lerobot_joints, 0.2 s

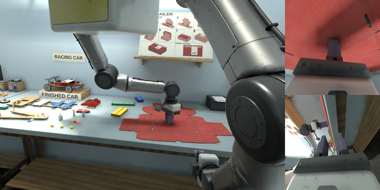R joints -36 40 -26 87 8 40 -83, 185 -288 12, 79 58 -21, -17 -13 -98, 29. L joints 22 0 -59 75 18 -87 37, 384 -51 15, 0 0 -100, 32 95 0, 0. Torso joints 520. Base. Camera -369 -450 395, 76 59 -28, 62 -78 4
{"right_j1.pos": -36.1, "right_j2.pos": 39.8, "right_j3.pos": -25.5, "right_j4.pos": 86.8, "right_j5.pos": 8.4, "right_j6.pos": 40.3, "right_j7.pos": -82.6, "right_grip.pos": 30, "left_j1.pos": 21.6, "left_j2.pos": 0.3, "left_j3.pos": -58.5, "left_j4.pos": 75.2, "left_j5.pos": 18.3, "left_j6.pos": -87.0, "left_j7.pos": 36.8, "left_grip.pos": 0, "t1.pos": 520.4, "forward.pos": 0.0, "left.pos": 0.0, "turn_left.pos": 0.0}

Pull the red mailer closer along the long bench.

{"right_j1.pos": -36.2, "right_j2.pos": 39.9, "right_j3.pos": -25.5, "right_j4.pos": 86.9, "right_j5.pos": 8.4, "right_j6.pos": 40.3, "right_j7.pos": -82.6, "right_grip.pos": 30, "left_j1.pos": 21.5, "left_j2.pos": 0.1, "left_j3.pos": -58.6, "left_j4.pos": 74.2, "left_j5.pos": 18.1, "left_j6.pos": -86.0, "left_j7.pos": 36.6, "left_grip.pos": 0, "t1.pos": 520.2, "forward.pos": 0.2, "left.pos": -0.1, "turn_left.pos": 0.0}
